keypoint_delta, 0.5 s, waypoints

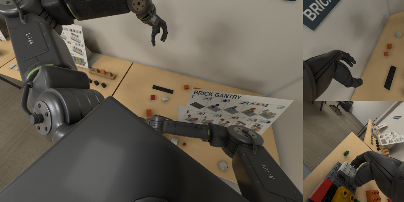R -70 602 141, -1 100 0, -92 -1 40, 26, tips 14 18 105, 20 57 105, 5 57 105, -8 35 47, -18 35 43. L 34 290 486, 0 100 0, -74 0 -67, 45, tips 12 -10 104, 20 -68 105, 5 -68 105, -8 -34 55, -18 -33 50. Base. Camera 1416, 0 88 48, 100 0 0

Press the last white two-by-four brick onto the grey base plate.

R497506500488500507513500496t502522494i499489497m499489496r500500500l501499501 L500500500496500497503500503t500500500i500500500m500500500l501500500 B500500500
